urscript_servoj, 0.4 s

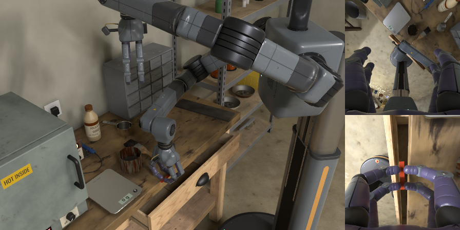R joints 52 26 -76 86 -124 84 -77, 523 17 895, 0 0 -100, 71 -71 0, 6, tips 22 -13 156, 22 12 156, -22 13 155, -22 -13 156. L joints 124 21 -107 70 -59 97 -43, 617 -3 1408, 0 0 -100, 0 -100 0, 151, tips 22 88 176, 22 -88 176, -22 -88 176, -22 88 176. Torso joints 813. Camera 583 1065 1889, -7 -84 -54, -99 10 -2
servoj([0.9032, 0.4492, -1.3261, 1.4996, -2.1595, 1.4625, -1.3475]) # right
rq_move(245) # right
set_thumb([0.022, -0.013, 0.156]) # right
set_index([0.022, 0.012, 0.156]) # right
set_middle([-0.022, 0.013, 0.155]) # right
set_ring([-0.022, -0.013, 0.156]) # right
servoj([2.1588, 0.3580, -1.8687, 1.2191, -1.0337, 1.6953, -0.7585]) # left
rq_move(0) # left
set_thumb([0.022, 0.088, 0.176]) # left
set_index([0.022, -0.088, 0.176]) # left
set_middle([-0.022, -0.088, 0.176]) # left
set_ring([-0.022, 0.088, 0.176]) # left
set_torso([0.813])

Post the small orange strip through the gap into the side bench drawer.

servoj([0.8927, 0.4436, -1.3380, 1.4792, -2.1693, 1.4381, -1.3608]) # right
rq_move(255) # right
set_thumb([0.022, -0.011, 0.155]) # right
set_index([0.022, 0.006, 0.153]) # right
set_middle([-0.022, 0.008, 0.153]) # right
set_ring([-0.022, -0.006, 0.152]) # right
